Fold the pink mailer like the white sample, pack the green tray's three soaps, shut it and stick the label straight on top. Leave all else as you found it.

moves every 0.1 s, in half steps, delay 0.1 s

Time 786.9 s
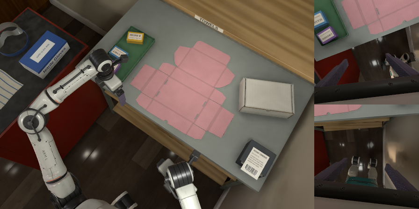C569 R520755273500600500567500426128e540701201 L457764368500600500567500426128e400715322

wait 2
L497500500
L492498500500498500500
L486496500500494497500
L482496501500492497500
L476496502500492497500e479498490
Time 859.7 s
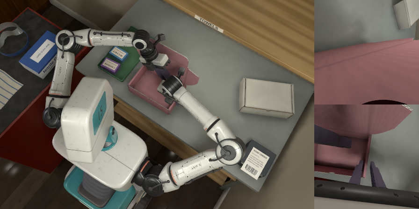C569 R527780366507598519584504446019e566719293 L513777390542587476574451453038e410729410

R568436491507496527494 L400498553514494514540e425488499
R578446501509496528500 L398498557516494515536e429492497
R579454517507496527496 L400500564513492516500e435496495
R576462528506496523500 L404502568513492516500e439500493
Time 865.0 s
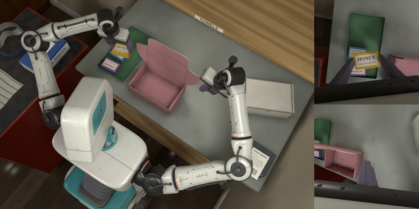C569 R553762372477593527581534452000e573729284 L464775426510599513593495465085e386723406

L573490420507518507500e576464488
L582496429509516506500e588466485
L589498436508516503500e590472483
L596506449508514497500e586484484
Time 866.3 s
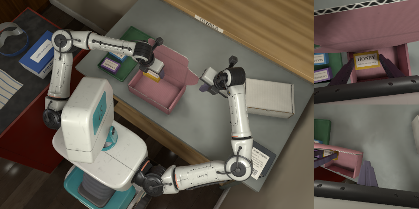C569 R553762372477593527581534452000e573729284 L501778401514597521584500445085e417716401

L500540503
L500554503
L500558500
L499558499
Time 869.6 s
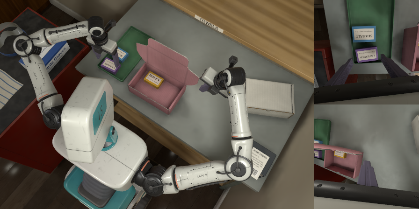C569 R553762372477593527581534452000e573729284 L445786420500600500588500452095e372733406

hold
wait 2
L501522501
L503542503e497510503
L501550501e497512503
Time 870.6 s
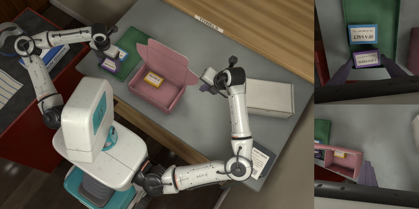C569 R553762372477593527581534452000e573729284 L445797421500600500588500453095e371736407

L500500500500500500487
hold
hold
hold
hold
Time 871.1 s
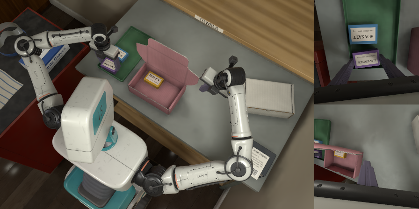C569 R553762372477593527581534452000e573729284 L445797421500600500588500453085e371736407

L500500500500500500497
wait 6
L501474499
L508448494
L531434480500502500500
L555434464
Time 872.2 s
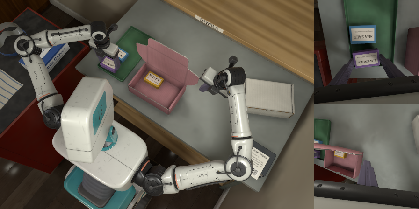C569 R553762372477593527581534452000e573729284 L447790420500600500588500453085e375732407

L571442454499502499500e564452498
L578452447
L579464443499504499500
L582472440
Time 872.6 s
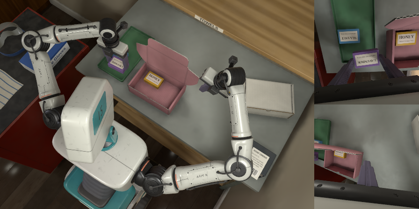C569 R553762372477593527581534452000e573729284 L462778410501600499587499451085e390723407

L583482439500504500500e581468487
L583490439500506500500e582472483
L583498439501506499500e581480481
L578506442501506499500e578486481
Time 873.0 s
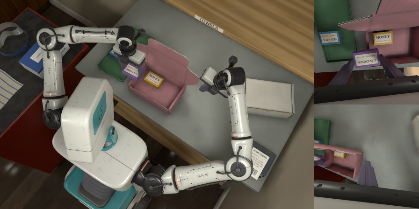C569 R553762372477593527581534452000e573729284 L480775396500600499585500448085e409717404

L559516454e559494486
L537524472
L516518487
L503506497500502500500
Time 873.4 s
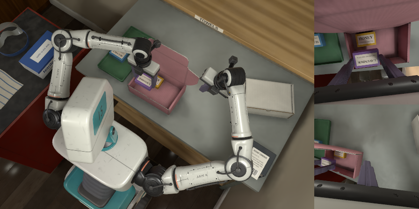C569 R553762372477593527581534452000e573729284 L492778388500600500584500446085e418717402

hold
hold
L501518501
L501540501
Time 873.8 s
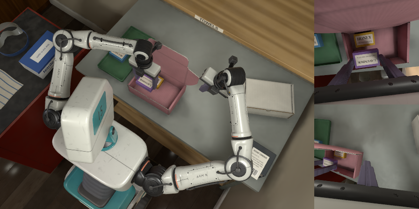C569 R553762372477593527581534452000e573729284 L492779388500600500584500445085e418717402

L500556500
L500560500
L500558500e501518510
L500550500e501512507
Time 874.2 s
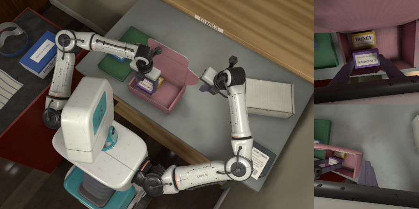C569 R553762372477593527581534452000e573729284 L492791388500600500584500445085e419722405

L500530500
L500514500500500500510
L500504500500500500507
hold
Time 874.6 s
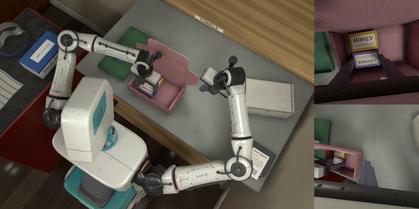C569 R553762372477593527581534452000e573729284 L492797388500600500584500445086e419723406

hold
hold
hold
L500474500
L499444501
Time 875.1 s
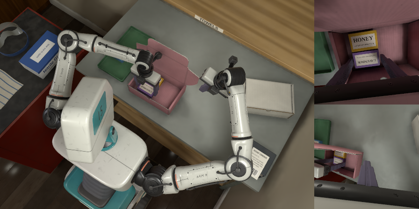C569 R553762372477593527581534452000e573729284 L492797388500600500584500445092e419723405

L497420503500498500500
L492410506500492500500e486466480
L477424514500482500500e472468483
L465444524500470500484
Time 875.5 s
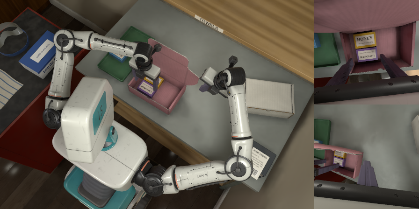C569 R553762372477593527581534452000e573729284 L491779389500600500586500449092e416716402

L458460531500464500500
L456466533500464500500
L456472533500464500500
L458476534500464500500
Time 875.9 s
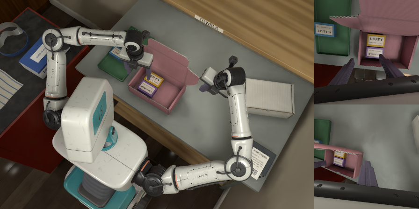C569 R553762372477593527581534452000e573729284 L482770395501600500596499473076e406714402

L459482536500464500500
L462488538500464500500e465494496
L465494541500466500500
L466496543501466501500
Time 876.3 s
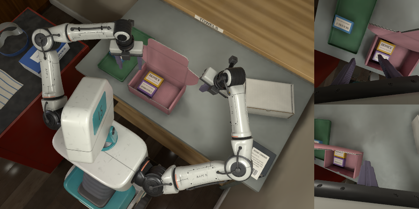C569 R553762372477593527581534452000e573729284 L473767403501600500600499500076e397714401

L465502544500464503500
L466506545499464501500
L471510547500464500500
L473514547501464501500
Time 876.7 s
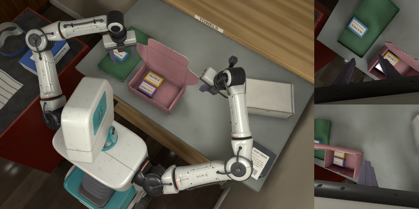C569 R553762372477593527581534452000e573729284 L465768413501600500596499527076e392716402

L475518545501464501500e483504500
L478522545500464500500
L480526545500464500500
L483532545500466500500
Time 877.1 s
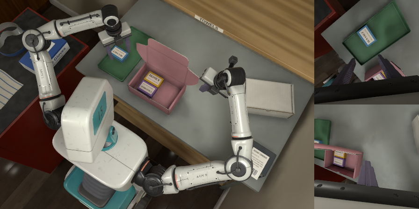C569 R553762372477593527581534452000e573729284 L460772423500600500585500552076e388718403

L486534545500466500500
L486534545500464500500
L485538547501464501500
L486542542503468500500
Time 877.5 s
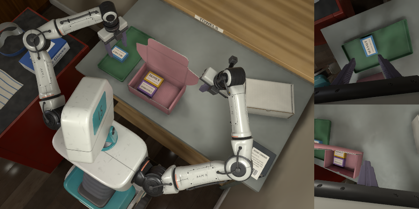C569 R553762372477593527581534452000e573729284 L457779433500600499568500573076e387721405

L490548527501478499500e494512506
L496546513500488500500
L499528504500496500500
hold
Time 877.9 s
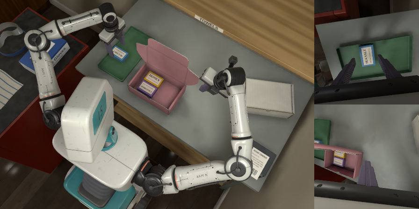C569 R553762372477593527581534452000e573729284 L455789438500600500557500582076e387724406

hold
hold
L499520499
L499542496
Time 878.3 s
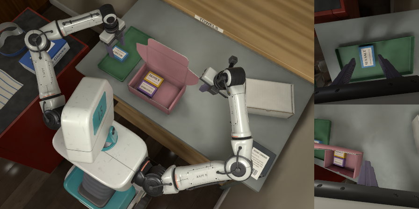C569 R553762372477593527581534452000e573729284 L455790438500600500557500582076e386724407

L499550496
L499544499
L500526500
L500508500
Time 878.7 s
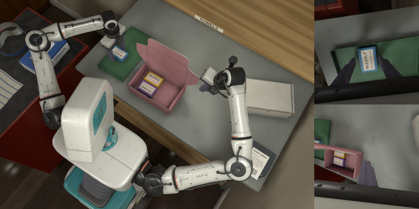C569 R553762372477593527581534452000e573729284 L454799438500600500557500582076e385728408

hold
L500500500500500500477
hold
hold
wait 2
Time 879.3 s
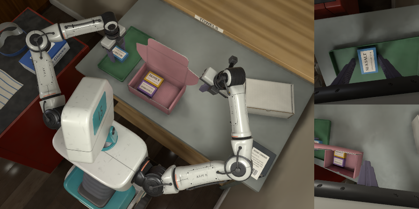C569 R553762372477593527581534452000e573729284 L454800438500600500557500582056e385728408

hold
hold
L500500500500500500497
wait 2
L500474497
L501448496500504500500e503476489
L506438480500516500500
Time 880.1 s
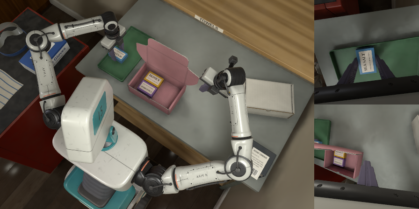C569 R553762372477593527581534452000e573729284 L454796437500600500557500582056e385726407

L511444466501528501500
L514454458501534501500
L515462453500536500500
L517466452500536500500
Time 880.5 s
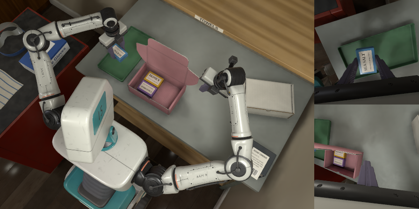C569 R553762372477593527581534452000e573729284 L457785430500600501573499568056e386722405

L520470449500536500500
L524474448500534500500
L528478446500534500500e520482491
L535480445497536500500e525482491
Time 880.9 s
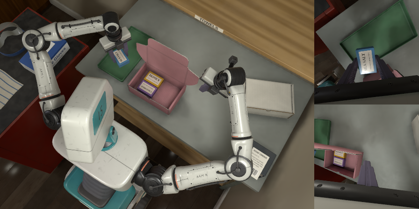C569 R553762372477593527581534452000e573729284 L462779419500600501589499546056e389718403

L538484442497536500500e530486496
L542488440499536499500e534488497
L546492439499536499500e538488496
L551494440496534499500e547490496
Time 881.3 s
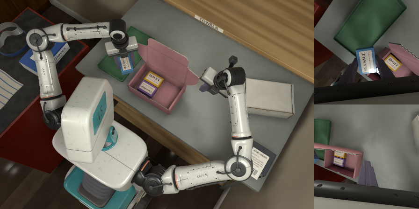C569 R553762372477593527581534452000e573729284 L470776406501600501598499520056e397715402

L554496446499534499500
L559498449499536499500
L563500450499536499500
L569504456500536500500
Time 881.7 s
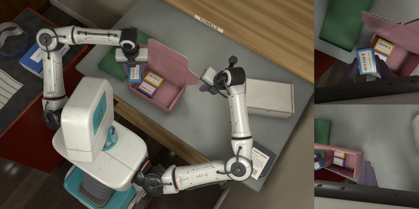C569 R553762372477593527581534452000e573729284 L483775394501600499600499493056e410714401

L573506460501536499500e575500484
L576508463501536499500e576504480
L578510464500534500500e579510477
L579512466500534500500e580514473
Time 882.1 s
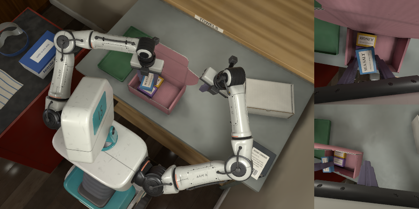C569 R553762372477593527581534452000e573729284 L499777386500600499594500466056e427715397

L576512469501534499500e576516471
L558516476501526499500e555516479
L538522484501516499500
L517516494
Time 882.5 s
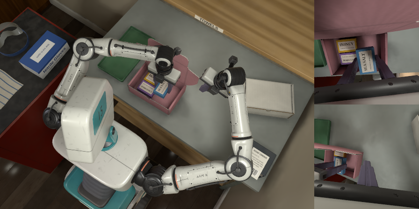C569 R553762372477593527581534452000e573729284 L513780380500600500585500447056e441719393

hold
L500498500
L500498500
L500502500
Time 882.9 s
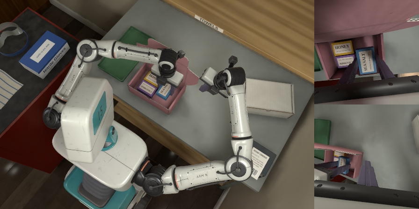C569 R553762372477593527581534452000e573729284 L515781379500600500584500446056e441719393

L501518504
L504538507
L503554506
L501562501
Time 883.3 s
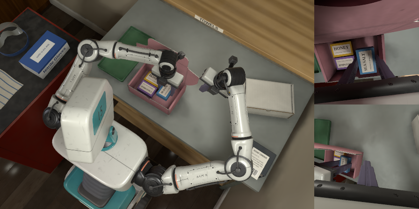C569 R553762372477593527581534452000e573729284 L515787380500600500584500446056e442723395

L500558500e501518510
L500550500
L500530500
L500514500500502500510
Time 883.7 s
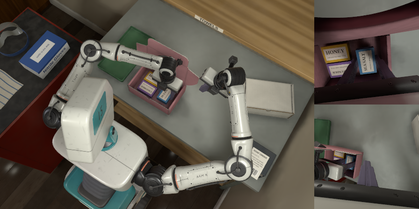C569 R553762372477593527581534452000e573729284 L515799380500600500584500446056e442726396

L500504500500500500507
hold
L500500500500500500500
hold
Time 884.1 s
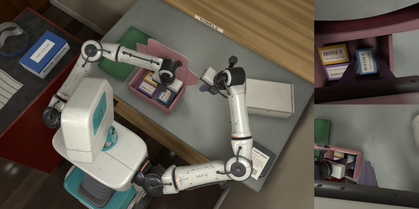C569 R553762372477593527581534452000e573729284 L516800380500600500584500446056e442727397

hold
hold
hold
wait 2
L500476500
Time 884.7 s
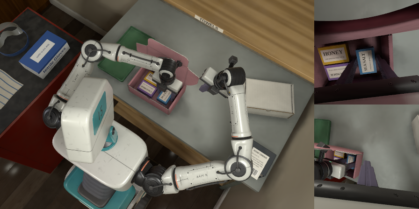C569 R553762372477593527581534452000e573729284 L515800380500600500584500445063e442727397

L500448500
L497422500499500499500
L492410503499500496500e479464490
L475410514493502487500e443464512
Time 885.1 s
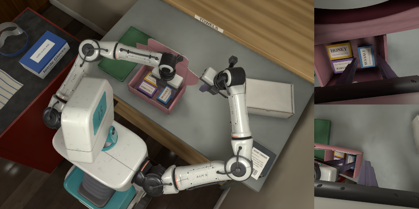C569 R553762372477593527581534452000e573729284 L515785381502600499584498445063e440721395

R497498500 L459418524489504477460e412476534
R489486506501500499500 L458420531489502475460e404488537
R477472511503500497500 L468416533490502476460e418490526
R459472521504502499500 L486410531496500482460
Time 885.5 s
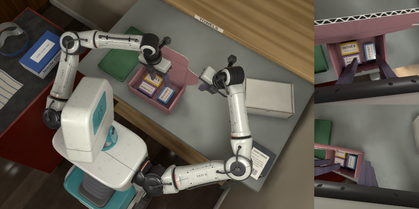C569 R550759373478593528581534452000e572727285 L507766387520598492580479444040e421717401

R442480536 L504406530501498487460
R438490543501500499500 L517404528506496491500
R439496544 L523404528508496491500
R452500534 L524404527510496493500e531468455
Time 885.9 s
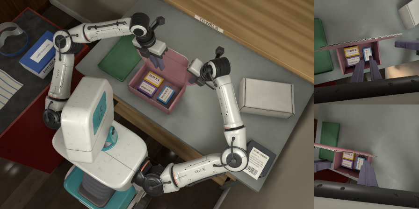C569 R537757381479593529581534452000e568723294 L509745393528596495580474445000e422712397

R465500524e485488521 L527408530510498493500e541468447
R482500513 L536420535508500491500
L544440538508502491500
L547470515506504494500
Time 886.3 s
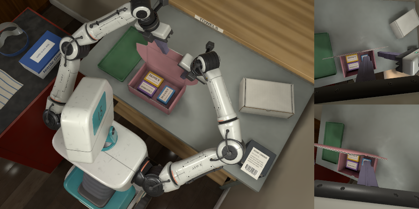C569 R533757384479593529581534452000e566721297 L516728400533594500578473444000e434707386

L542496491
L527504490
L511502497
hold
